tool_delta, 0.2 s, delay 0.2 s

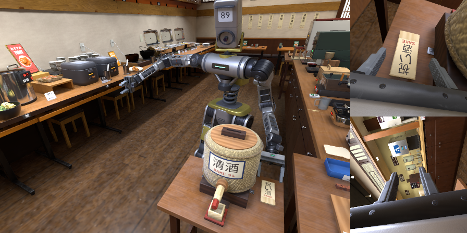R -357 371 1159, -29 0 -96, 0 100 0, 42. L 445 688 674, -33 57 -75, -91 0 41, 88. Base. Camera 1446, -1 45 89, 100 3 0

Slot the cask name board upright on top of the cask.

R500500500 L494500509500500500500 B500500500
